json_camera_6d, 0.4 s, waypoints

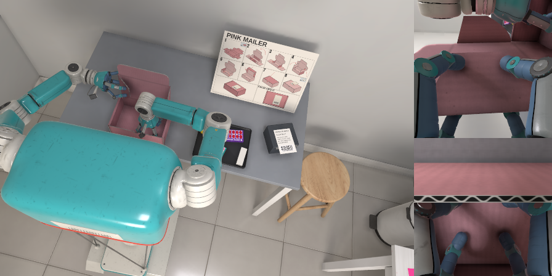R -254 -44 1365, -10 41 91, -54 -79 30, 61, tips 0 -37 123, 36 0 123, 0 38 123, -37 0 123. L -336 -212 1271, 96 26 5, -27 92 29, 54, tips 0 34 122, 35 0 122, 0 -33 122, -34 0 122. Base. Camera 1256, 10 -42 -90
{"right": {"position": [-0.254, -0.044, 1.365], "rotation": [-0.833, 0.463, -0.302, -0.543, -0.786, 0.296], "gripper": 0.061, "thumb": [0.000, -0.037, 0.123], "index": [0.036, 0.000, 0.123], "middle": [0.000, 0.038, 0.123], "ring": [-0.037, 0.000, 0.123]}, "left": {"position": [-0.336, -0.212, 1.271], "rotation": [-0.030, 0.297, -0.954, -0.266, 0.918, 0.294], "gripper": 0.054, "thumb": [0.000, 0.034, 0.122], "index": [0.035, 0.000, 0.122], "middle": [0.000, -0.033, 0.122], "ring": [-0.034, 0.000, 0.122]}, "base": [0.000, 0.000, 0.000]}

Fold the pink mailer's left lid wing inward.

{"right": {"position": [-0.254, -0.039, 1.375], "rotation": [-0.834, 0.463, -0.298, -0.543, -0.783, 0.303], "gripper": 0.061, "thumb": [0.000, -0.037, 0.124], "index": [0.048, 0.000, 0.125], "middle": [0.000, 0.038, 0.124], "ring": [-0.038, 0.000, 0.124]}, "left": {"position": [-0.362, -0.218, 1.269], "rotation": [-0.030, 0.295, -0.955, -0.266, 0.919, 0.293], "gripper": 0.079, "thumb": [0.000, 0.046, 0.123], "index": [0.049, 0.000, 0.123], "middle": [0.000, -0.047, 0.122], "ring": [-0.046, 0.000, 0.123]}, "base": [0.000, 0.000, 0.000]}
